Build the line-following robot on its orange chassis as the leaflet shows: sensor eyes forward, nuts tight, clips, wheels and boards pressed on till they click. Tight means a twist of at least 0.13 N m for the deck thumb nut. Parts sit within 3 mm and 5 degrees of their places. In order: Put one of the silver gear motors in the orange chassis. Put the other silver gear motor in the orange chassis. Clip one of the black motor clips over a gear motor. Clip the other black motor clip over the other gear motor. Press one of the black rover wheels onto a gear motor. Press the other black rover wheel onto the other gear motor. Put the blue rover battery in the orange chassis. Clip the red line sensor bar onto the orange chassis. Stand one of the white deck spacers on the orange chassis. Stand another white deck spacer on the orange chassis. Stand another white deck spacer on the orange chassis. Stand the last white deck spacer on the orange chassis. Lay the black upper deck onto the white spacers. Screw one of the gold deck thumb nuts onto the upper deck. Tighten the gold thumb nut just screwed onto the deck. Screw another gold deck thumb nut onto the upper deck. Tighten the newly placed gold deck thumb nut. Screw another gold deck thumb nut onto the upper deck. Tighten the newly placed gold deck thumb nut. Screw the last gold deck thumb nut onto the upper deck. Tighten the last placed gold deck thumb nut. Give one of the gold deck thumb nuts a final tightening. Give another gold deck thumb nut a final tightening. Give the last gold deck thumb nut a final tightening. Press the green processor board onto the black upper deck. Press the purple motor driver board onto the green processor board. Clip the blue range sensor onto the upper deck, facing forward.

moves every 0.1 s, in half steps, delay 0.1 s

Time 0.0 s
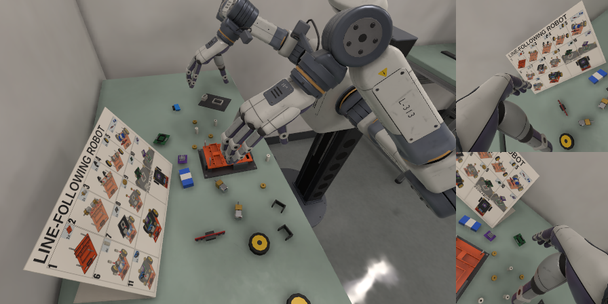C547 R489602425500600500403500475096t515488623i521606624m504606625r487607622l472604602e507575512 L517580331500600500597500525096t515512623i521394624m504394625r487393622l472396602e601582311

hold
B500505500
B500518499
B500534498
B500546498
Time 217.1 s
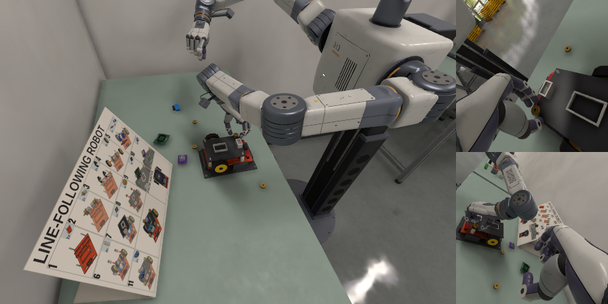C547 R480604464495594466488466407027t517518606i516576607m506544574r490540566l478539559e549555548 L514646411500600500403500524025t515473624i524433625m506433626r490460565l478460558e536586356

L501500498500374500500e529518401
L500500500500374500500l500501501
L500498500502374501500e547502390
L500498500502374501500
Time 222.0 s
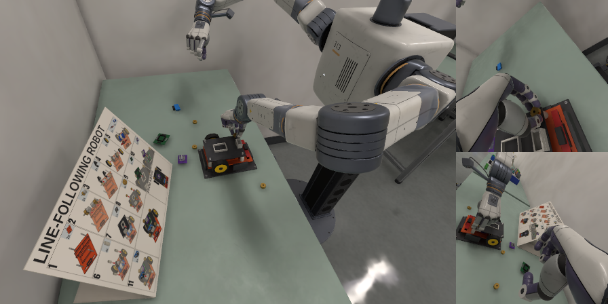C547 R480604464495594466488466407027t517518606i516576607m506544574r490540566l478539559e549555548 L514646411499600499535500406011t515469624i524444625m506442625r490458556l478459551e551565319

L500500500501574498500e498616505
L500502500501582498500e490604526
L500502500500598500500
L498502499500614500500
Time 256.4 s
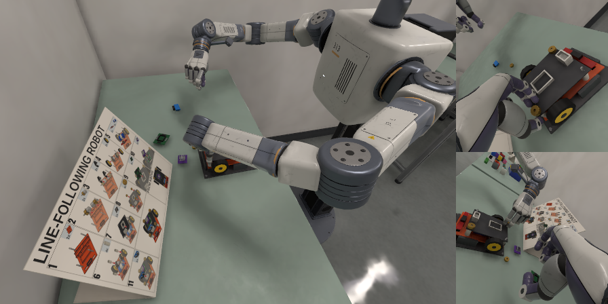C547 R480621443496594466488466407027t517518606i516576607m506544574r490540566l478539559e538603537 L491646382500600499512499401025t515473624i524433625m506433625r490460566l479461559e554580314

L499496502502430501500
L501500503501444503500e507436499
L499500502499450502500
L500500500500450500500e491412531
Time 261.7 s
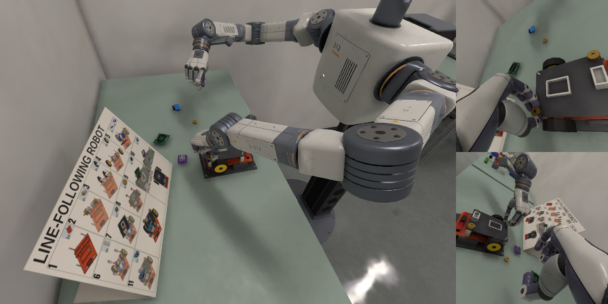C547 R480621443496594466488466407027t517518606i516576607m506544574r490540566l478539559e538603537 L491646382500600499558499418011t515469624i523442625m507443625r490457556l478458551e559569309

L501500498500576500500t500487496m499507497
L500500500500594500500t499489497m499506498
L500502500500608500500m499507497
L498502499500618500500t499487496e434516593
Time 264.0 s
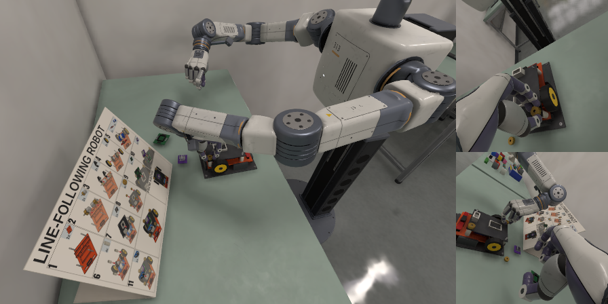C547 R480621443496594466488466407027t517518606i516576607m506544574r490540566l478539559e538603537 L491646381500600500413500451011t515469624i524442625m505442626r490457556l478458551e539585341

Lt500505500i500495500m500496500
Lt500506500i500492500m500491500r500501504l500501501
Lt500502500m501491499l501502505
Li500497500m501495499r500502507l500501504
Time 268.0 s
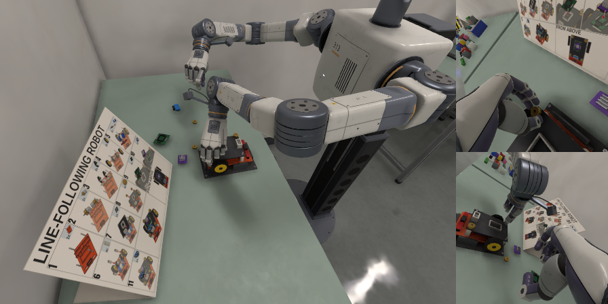C547 R480621443496594466488466407027t517518606i516576607m506544574r490540566l478539559e538603537 L491646381500600500518500598016t515470625i524439625m506438625r490459566l479461560e539577340

Li500505500m500505500
Li500506500m500500499
Lt500498500i500501500m500501500
Lt501491498i499502498m500504498r500500499l500499499
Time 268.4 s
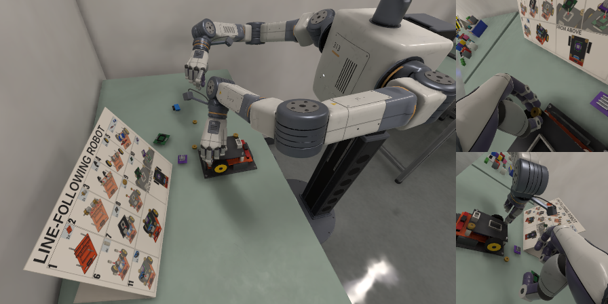C547 R480621443496594466488466407027t517518606i516576607m506544574r490540566l478539559e538603537 L491646381500600500518500598014t515471624i524444626m506441625r490459566l479461560e539577340

Lt501486496i498504497m499507497r500500497l500500497
L500500500500508500500i499505498l501500497
L498500499500548500500i499506499r500500497l501500497e510480472
L498500499500594500500i499506498r500500497l501499497
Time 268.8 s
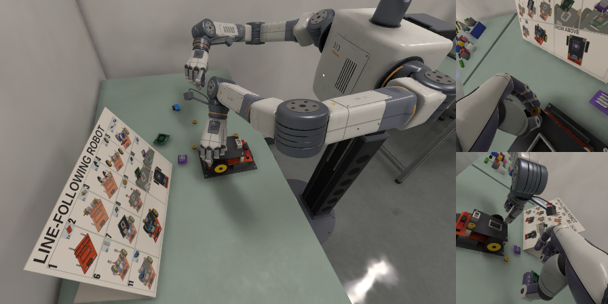C547 R480621443496594466488466407027t517518606i516576607m506544574r490540566l478539559e538603537 L491646381500600500524500597011t515469624i524443625m506442625r490460563l479461557e539576339

L501500498500620500500e538462419
L501500498502626501500t501487497i499506498m500507498r500500497l500500498
L500500500502624501500t500485496i499507498l500500498e554474413
L500500500500624500500t500483495i498508497m500508497r500499497l500500498
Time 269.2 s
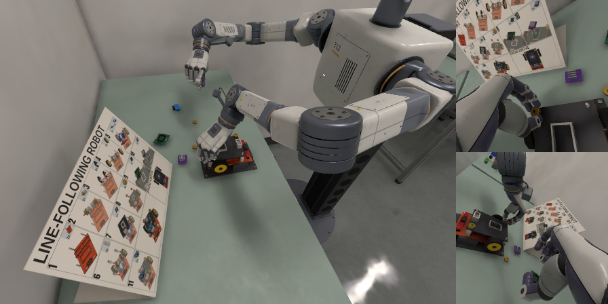C547 R480621443496594466488466407027t517518606i516576607m506544574r490540566l478539559e538603537 L491646381500600500588500548010t516469624i524444625m506443625r490460560l479460554e546570325

L500500500500618500500l500499498e553478434
L502502501502610501500e542474455
L500502500502592501500r499499498l500499499e528458477
L501500498503570499500
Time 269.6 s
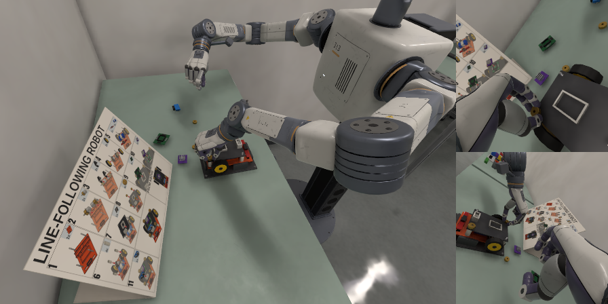C547 R480621443496594466488466407027t517518606i516576607m506544574r490540566l478539559e538603537 L491646381500600499595500469010t516468624i524443625m506443625r490459557l479459552e556565312

L501500498501556498500
L498500499500550500500
L496500498502548501500t498489497i499506498m500505498r500499499l500499499e507530485
L498502499502552501500t498488496e510576474
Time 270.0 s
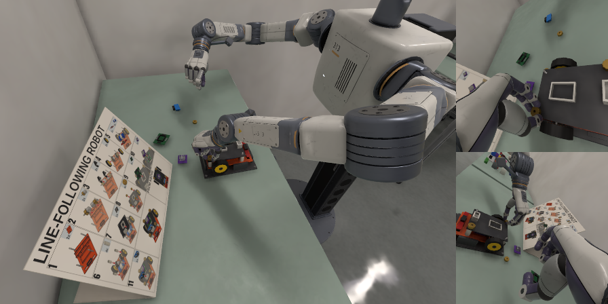C547 R480621443496594466488466407027t517518606i516576607m506544574r490540566l478539559e538603537 L491646381500600499575499434010t516468624i524443625m506443625r490458556l478459551e558558312

L498502499500560500500t498486496i499507498m500506497e512604473
L499500497500564500500t499484495m500507497r500499500
L499500497500566500500t499483494i498508497
L498502499500578500500m500508496
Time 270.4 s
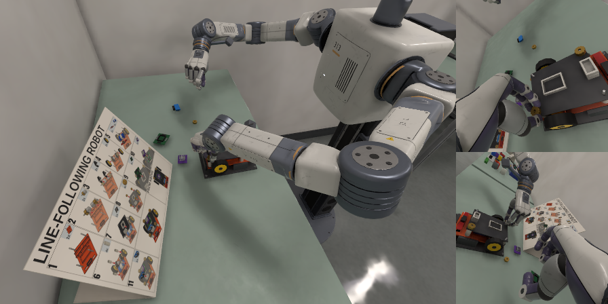C547 R480621442495594466488466407027t517518606i516576607m506544574r490540566l478539559e538603537 L491646381500600500542500409010t515468624i524443626m506443625r490457556l478458550e559575308

L498502499500594500500t499485495
L498502499500608500500
L498502499498618499500e434518595
L498502499498624499500
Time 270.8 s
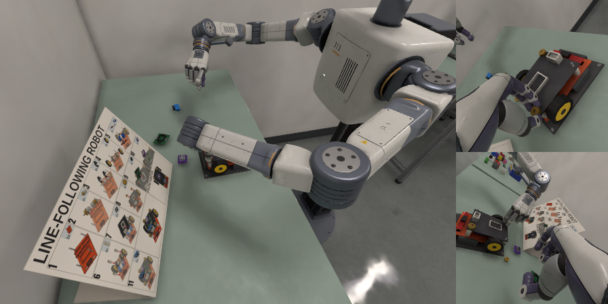C547 R480621443495594467488466407027t517518606i516576607m506544574r490540566l478539559e538603537 L491646381499600501475500403010t515468624i524443625m506443625r490457556l478458550e553585317

L498500499498626499500e437496621
L498500499498602499500
L498500499496558498500
L498500499496520498500
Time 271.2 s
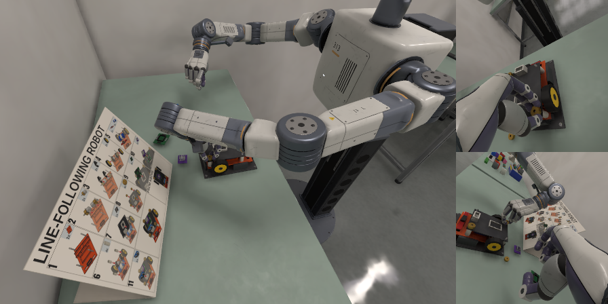C547 R480621443496594466488466407027t517518606i516576607m506544574r490540566l478539559e538603537 L491646381500600502415500448010t515468624i524443625m506443625r490457556l478458550e541585338

hold
Lt498485495
Lt498488496i498507497m500507497
Lt500495499i499503499m500503499
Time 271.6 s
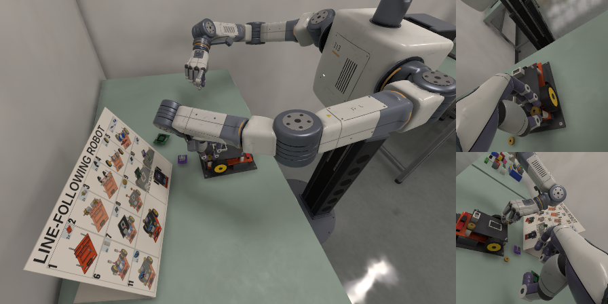C547 R480621443496594466488466407027t517518606i516576607m506544574r490540566l478539559e538603537 L491646381500600501413500451010t515468624i524443625m506442625r490457556l478458550e539585341

Lt501501500i500499500m500499500
Lt501503500i500497500m500497500
Lt500505500i500495500m500496500
Lt500507500i500491500m500492500r500501502l500501501
Lt500502500i500491499m500492499r500502506l501502505
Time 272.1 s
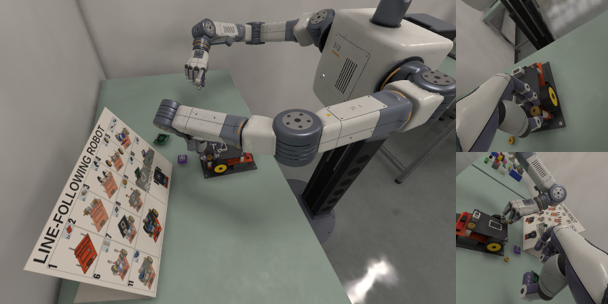C547 R480621443496594466488466407027t517518606i516576607m506544574r490540566l478539559e538603537 L491646381500600500413500451016t515471624i524440625m506439626r490457556l478458550e539585341

Li500495500m500496500r500502504l500502504
Li500499500r500503504l501502506
Li500501500r500501505
L500500500500494500500l501500504
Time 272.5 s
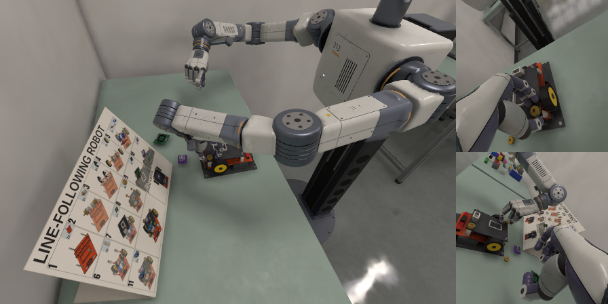C547 R480621443496594466488466407027t517518606i516576607m506544574r490540566l478539559e538603537 L491646381500600500413500451026t515473624i524432625m506432625r490459561l478461555e539585341

L500500500500456500500i500501500r500499503l500500502
L500500500500408500500r500500502e541502409
L501500498502380501500r500500501
L502498496502376501500e567492383
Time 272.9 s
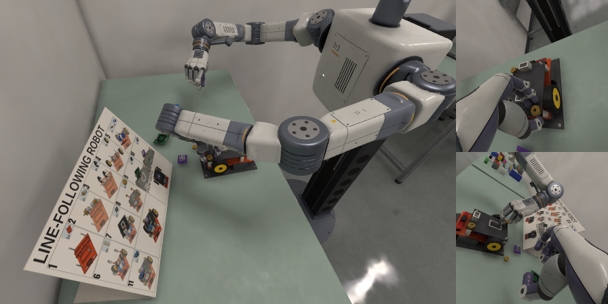C547 R480621443496594466488466407027t517518606i516576607m506544574r490540566l478539559e538603537 L491646382500600499432499427025t515473624i524433625m506433626r490460565l479461559e543586333

L501498498502378501500
L499498502502384501500e561462418
L500498504502398501500
L499498502504418502500e529446465
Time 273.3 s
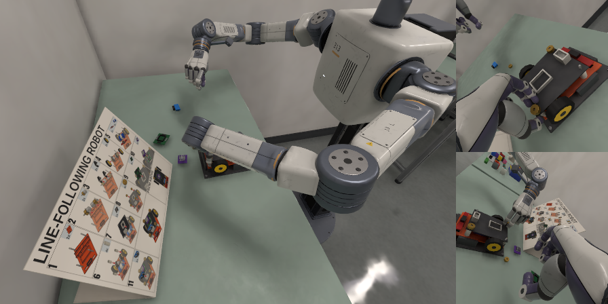C547 R480621442496594466488466407027t517518606i516576607m506544574r490540566l478539559e538603537 L491647381500600499511499401025t515473624i524433625m506433626r490460566l478461559e555582312

L500498500501432503500
L500500500499436502500
L501500503502438501500
L501498503502444501500e492438518
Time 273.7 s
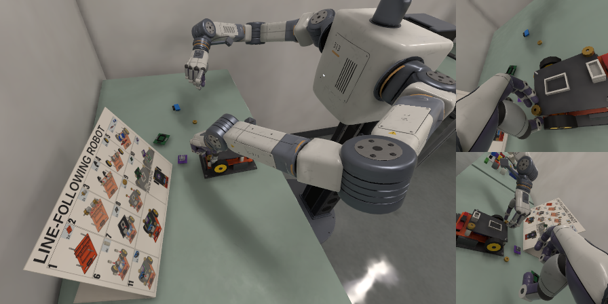C547 R480621443496594466488466407027t517518606i516576607m506544574r490540566l478539559e538603537 L491646381500600499560499420025t515473624i524433625m506433626r490460566l478461559e559570308

L500498500500446500500
L500500500501446498500
L500502500501440498500
L501502498500424500500t501501501
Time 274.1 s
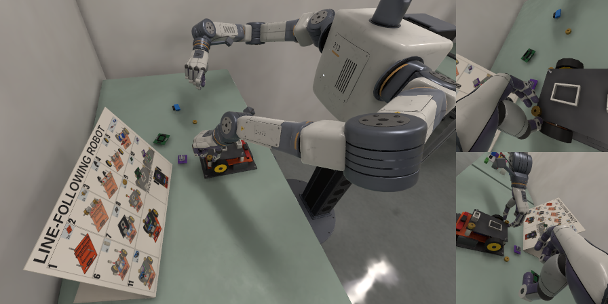C547 R480621443496594466488466407027t517518606i516576607m506544574r490540566l478539559e538603537 L491646381500600500586500449024t514473624i524433625m506433626r490460566l478461559e558562311

L500502500499410502500e473528525
L497500501499396502500t501502501e461518544
L499502502500384500500
L498500499500376500500e443520580
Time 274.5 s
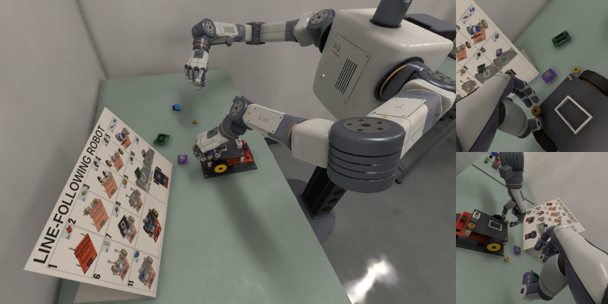C547 R480621442496594467488466407027t517518606i516576607m506544574r490540566l478539559e538603537 L491646381500600500600500508025t515473625i524433625m506433626r490460566l478461559e554566315

L500500500498374499500
L501500498498372499500e448532593
Re502500501 L504502500499372497500
L504502502499404497500t500499499e474530563
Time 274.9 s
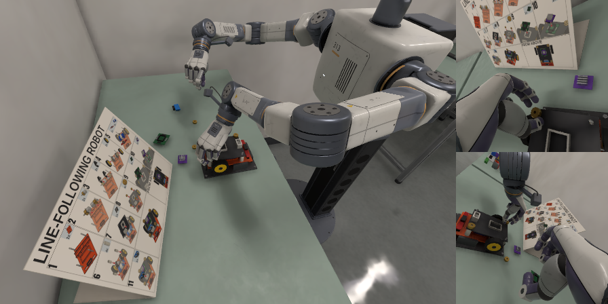C547 R480621443496594466488466407027t517518606i516576607m506544574r490540566l478539559e538602537 L490646381499600501557500582025t515474625i524433625m506433626r490460566l478461559e543572332

L504504502498452495500
hold
hold
L503502499500500500500
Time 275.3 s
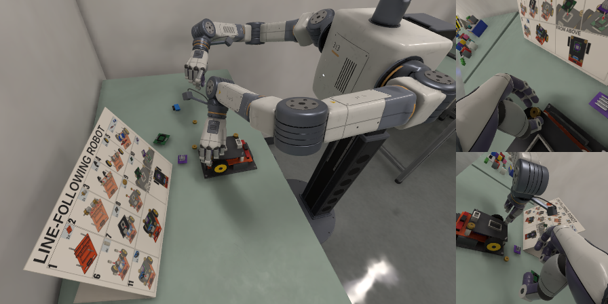C547 R480621443496594466488466407027t517518606i516576607m506544574r490540566l478539559e538603537 L490646381500600500518500598024t516473624i524433625m506433626r490460566l478461559e539576340

L502502501
hold
L500500500t499497500i500505500m500506499
hold
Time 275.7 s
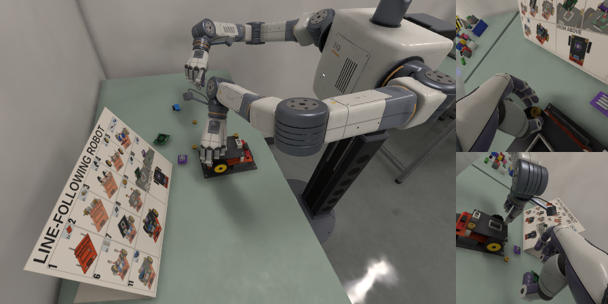C547 R480621443496594466488466407027t517518606i516576607m506544574r490540566l478539559e538603537 L491646381500600500518500598024t516473624i524433625m506433626r490460566l478461559e539576340

Lt500497500i500505500m500505500
Lt500501500i500505500m500504500
Li500505500m500504500
Li500505500m500505500
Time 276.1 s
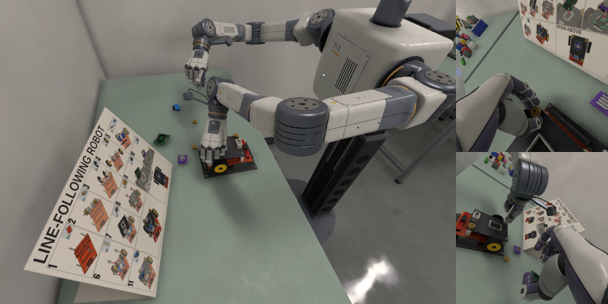C547 R480621443496594466488466407027t517518606i516576607m506544574r490540566l478539559e538603537 L491646381500600500518500598017t515471624i524439625m506439625r490460566l478461559e539576340

Li500505500m500504500
Lt500499500i500501500m501500500
Lt501492498i499503498m500502498r500500499
Lt501486496i498506497m500505497r500500497l501500498
L499500502500512500500t502483495i498508496m499507496
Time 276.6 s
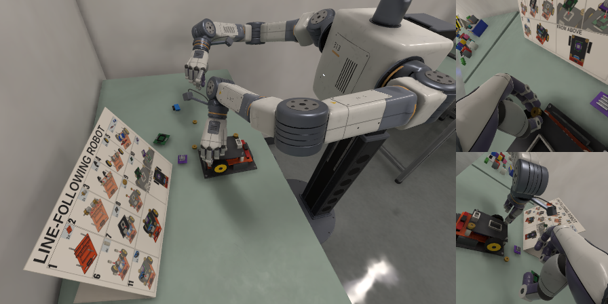C547 R480621443496594466488466407027t517518606i516576607m506544574r490540566l478539559e538603537 L491646381500600500518500598012t515471624i524443625m506442625r490460565l478461559e539576340

L500500500500554500500t501485496i498508497r500500497l501499497
L498500499502598501500i498508497m500508497r500500497e526468437
L500500500502620501500r500500497l501500498
L500500500500626500500r500500497l500500498e547468414
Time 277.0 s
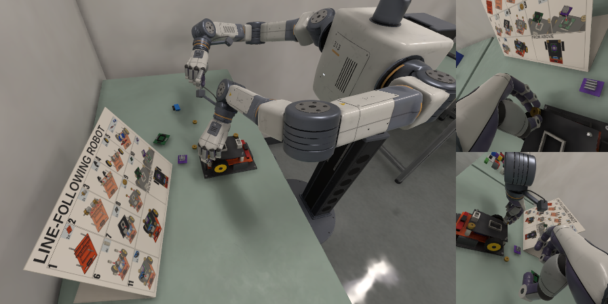C547 R480621443496594466488466407027t517518606i516576607m506544574r490540566l478539559e538603537 L491646381500600500560500580010t515469624i523444625m506443624r490460562l479460556e542573334

L500500500500626500500t501485496r500500497l500500498
L500500500500624500500e562476416
L502500501502614501500m499506497r500499498l500499498
L502500501502610501500e541468457
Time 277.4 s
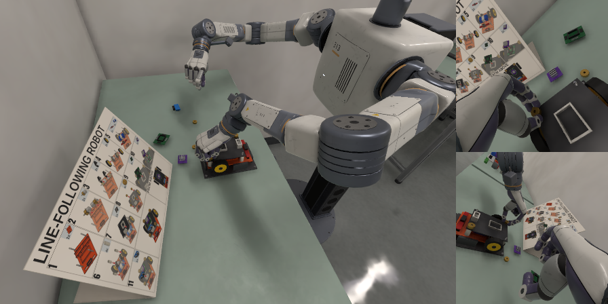C547 R480621443496594466488466407027t517518606i516576607m506544574r490540566l478539559e538603537 L491646381500600499600500504010t516469624i523444625m506444625r490460559l479460554e552567317

L501500498503590499500e523454482
L501500498502568501500t499486496m500507497r499499499l500499499
L500500500500554500500
L498500499500548500500
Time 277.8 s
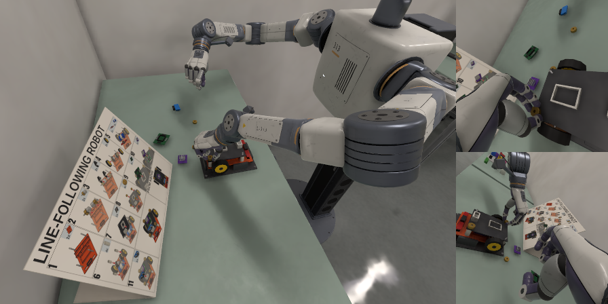C547 R480621443496594466488466407027t517518606i516576607m506544574r490540566l478539559e538603537 L491646381500600499585500448010t516469624i523443625m506443625r490459557l478459552e558560312

L496500498500548500500r500499499l500499499e503532488
L498500499500554500500e510580472
L498500499500560500500e512606473
L499500497502564501500
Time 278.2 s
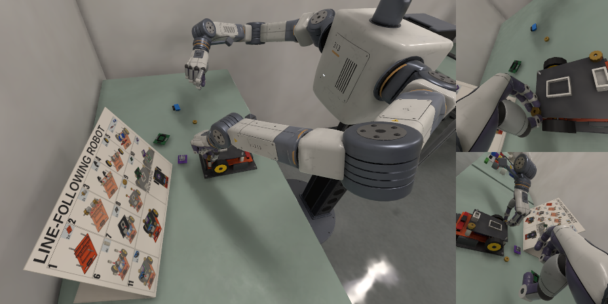C547 R480621443496594466488466407027t517518606i516576607m506544574r490540566l478539559e538603537 L491646382500600499561499421010t515469624i523443625m506443625r490458556l478458551e559566309

L499500497502566501500
L498500499500580500500t498486495r500499499
L498502499498596499500
L498502499500610500500e442528575
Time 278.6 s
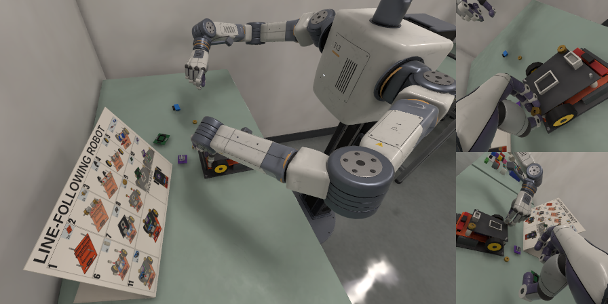C547 R480621443495594466488466407027t517518606i516576607m506544574r490540566l478539559e538603537 L491646381500600500512500401010t515469624i523443625m506443625r490457556l478458551e557581310

L498502499500618500500
L498500499498624499500
L498500499498626499500e436496625
L497500501498600499500
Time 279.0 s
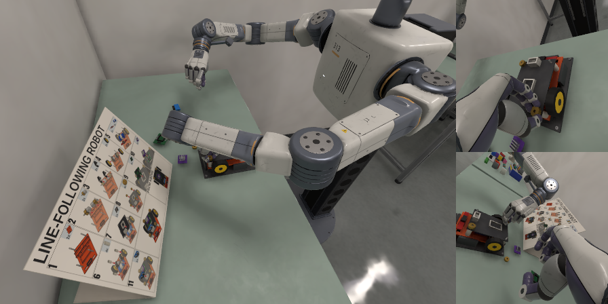C547 R480621443496594467488466407027t517518606i516576607m506544574r490540566l478539559e538603537 L491646381500600501435501424010t515468624i523443625m506443625r490457555l478458551e545586328

L497500501497554501500
hold
hold
hold
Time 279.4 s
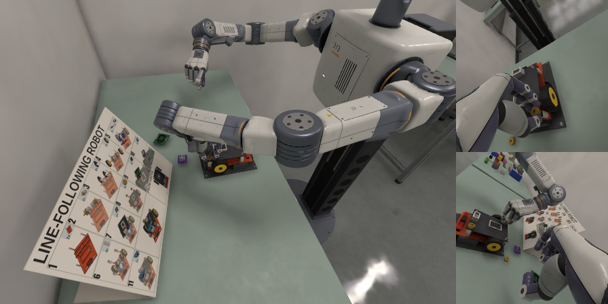C547 R480621443496594466488466407027t517518606i516576607m506544574r490540566l478539559e538603537 L491646381500600502413501451010t515468624i523443625m506443625r490457555l478458551e540585340

Lt499490497i499506498m500506497
L498500499498500499500t500497499i500502499m500502499
Lt500501500i500499500m500499500
Lt500503500i500497500m500497500
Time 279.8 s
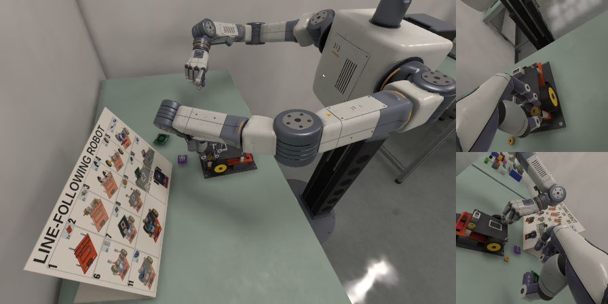C547 R480621443496594466488466407027t517518606i516576607m506544574r490540566l478539559e538603537 L491646381500600501413500451011t514469624i524442625m506442625r490457555l478458551e539585341

Lt500505500i500495500m500496500
Lt500506501i500491500m500491500r500502504l501502503
Lt501502501m500491500r500501503l501503504
L500498500i500496500m500495500r500502507l500501504
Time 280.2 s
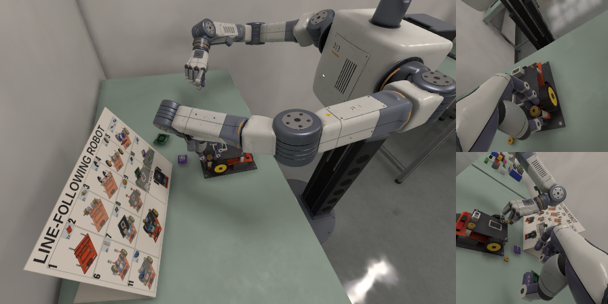C547 R480621443496594466488466407027t517518606i516576607m506544574r490540566l478539559e538603537 L491646381500600500413500451024t514474624i524435625m506435625r490458557l478459552e539585341

Lm501500500r500501504l500501502
Lm500502500l500500502
L500500500500492500500r500500502
L500502500500450500500r500500502l500500502
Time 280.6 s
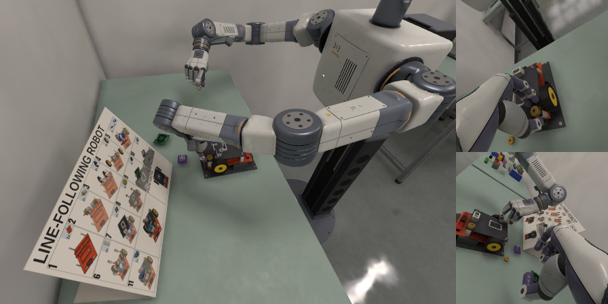C547 R480621443496594466488466407027t517518606i516576607m506544574r490540566l478539559e538603537 L491646381500600500413500451025t515473625i524433625m506433625r490460562l478460556e539585341

L500502500500404500500r500500502e542504407
L500502496500380500500r500500502l500500502
L501498498502376501500r500500502e566492387
L502500501502378501500
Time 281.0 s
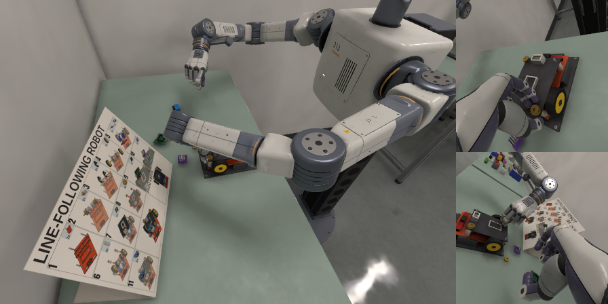C547 R480621442496594466488466407027t517518606i516576607m506544574r490540566l478539559e538603537 L491647381500600499462499408025t515473625i524433625m506433625r490460565l478460558e546585326

L499498502502386501500l501500501e560462419
L499498502502402501500
L499498502501422503500e526446466
L502500501501434503500l500501501
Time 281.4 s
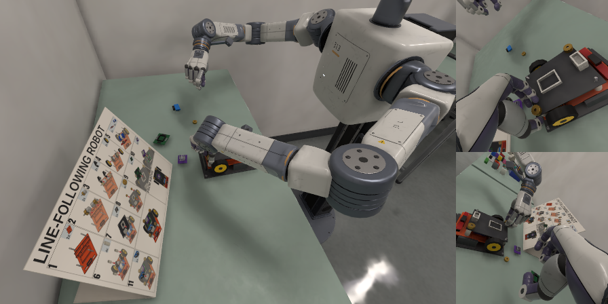C547 R480621443496594466488466407027t517518606i516576607m506544574r490540566l478539559e538603537 L491646381500600499536499407025t515473625i524433625m506433625r490460566l479460559e558579310

L500500500502438501500e505434498
L500500500502440501500
L501500503500444500500e491432520
L502500501500446500500
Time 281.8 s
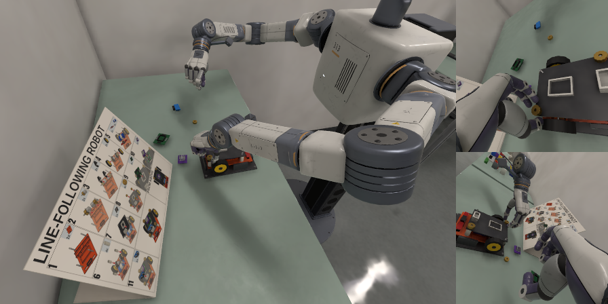C547 R480621443496594466488466407027t517518606i516576607m506544574r490540566l478539559e538603537 L491646381500600500572500431025t515473625i524433625m506433625r490460566l479461560e559566309

L502500501501448498500
L502502501501442498500
L500502500500426500500t503501500
L499502502500412500500e474526524
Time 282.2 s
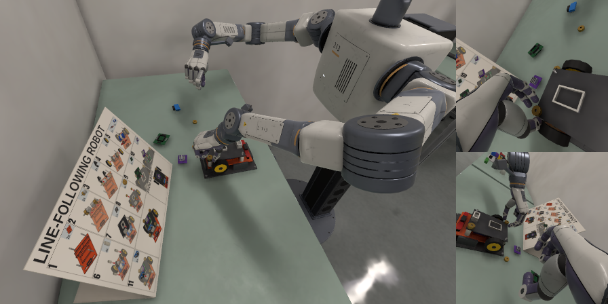C547 R480621442496594466488466407027t517518606i516576607m506544574r490540566l478539559e538603537 L491646381500600500593500464023t512471624i524433625m506433625r490460566l479461560e558562311

L499502502500398500500t504503500
L499502502500386500500e447522566
L500502500498376499500t500501500e442518581
L501500498498374499500t499499500
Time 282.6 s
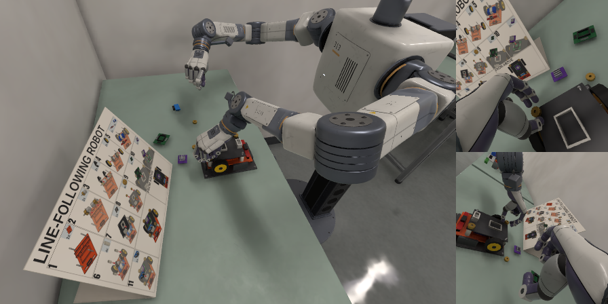C547 R480621443496594466488466407027t517518606i516576607m506544574r490540566l478539559e538603537 L490646381500600501593500537026t517474624i524433625m506433625r490460566l479461560e551567318

L501500498496374498500e451532590
Re502498501 L502500501499374497500t499499500
L504500502499400497500
L504500502499448497500
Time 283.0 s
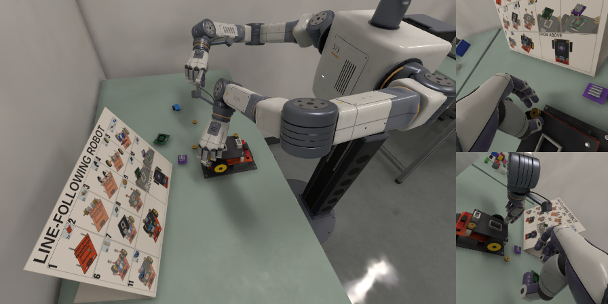C547 R480621443496594466488466407027t517518606i516576607m506544574r490540566l478539559e538604537 L490646381499600501531500595025t515473624i524433625m506433625r490460566l479461560e541573336

L504504500499484497500
hold
hold
hold
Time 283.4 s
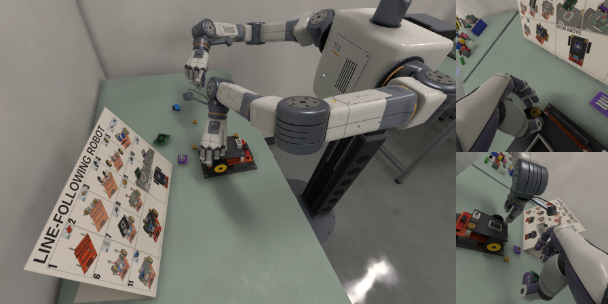C547 R480621443496594466488466407027t517518606i516576607m506544574r490540566l478539559e538603537 L491646381500600500518500598025t515473624i524433625m506433625r490460566l479461560e539575340

hold
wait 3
Lt500496500i500504500m500505500
hold
Li500505500m500505500
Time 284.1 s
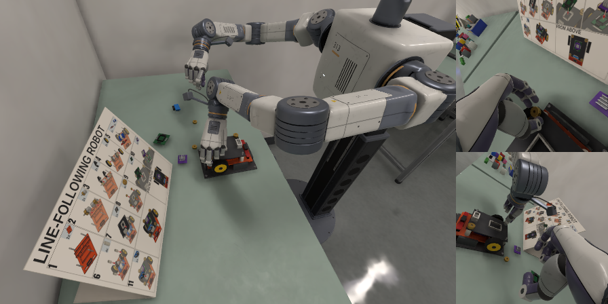C547 R480621443496594466488466407027t517518606i516576607m506544574r490540566l478539559e538603537 L491646381500600500518500598023t515472624i524434625m506434625r490460566l479461560e539575340

Lt500501500i500505500m500505500
Li500505500m500505500
Li500505500m500505500
Lt500501500i500505500m501500500
